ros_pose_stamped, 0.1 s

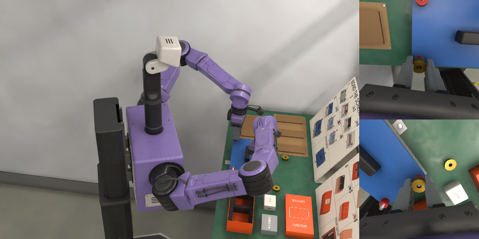R 457 -40 78, 0 0 -100, 70 -71 0, 25. L 429 189 76, 0 0 -100, -47 -88 0, 25. Base. Camera -98 -1337 1325, 14 79 -59, 98 -18 0
right_pose: {position: {x: 0.4567, y: -0.0401, z: 0.0775}, orientation: {x: 0.926, y: 0.378, z: 0.001, w: 0.000}}
right_gripper: {position: 0.0252}
left_pose: {position: {x: 0.4295, y: 0.1895, z: 0.0761}, orientation: {x: 0.970, y: -0.242, z: -0.001, w: 0.001}}
left_gripper: {position: 0.0252}
base: {forward: 0.0000, left: 0.0000, turn_left: 0.000}

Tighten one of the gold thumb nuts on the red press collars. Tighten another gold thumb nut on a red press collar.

right_pose: {position: {x: 0.4569, y: -0.0400, z: 0.0774}, orientation: {x: 0.995, y: 0.099, z: 0.001, w: 0.001}}
right_gripper: {position: 0.0002}
left_pose: {position: {x: 0.4301, y: 0.1885, z: 0.0780}, orientation: {x: 0.864, y: -0.504, z: -0.001, w: 0.001}}
left_gripper: {position: 0.0002}
base: {forward: 0.0001, left: 0.0000, turn_left: 0.000}
